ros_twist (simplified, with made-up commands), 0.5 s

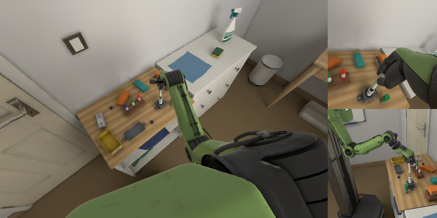R 584 -171 207, 11 19 -97, 94 -34 4, 7, tips 15 35 124, 24 56 126, 6 58 125, -10 42 56. Camera 113 -23 814, 47 -17 -87, -34 -94 0

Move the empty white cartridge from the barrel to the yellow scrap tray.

twist: {linear: {x: 0.003, y: 0.011, z: 0.002}, angular: {x: 0.00, y: 0.00, z: 0.02}}
gripper: {position: 0.000}
thumb: {thumb_x: 0.000, thumb_y: 0.000, thumb_z: 0.000}
index: {index_x: 0.000, index_y: 0.000, index_z: 0.000}
middle: {middle_x: 0.000, middle_y: 0.000, middle_z: 0.000}
ring: {ring_x: 0.000, ring_y: 0.000, ring_z: 0.000}
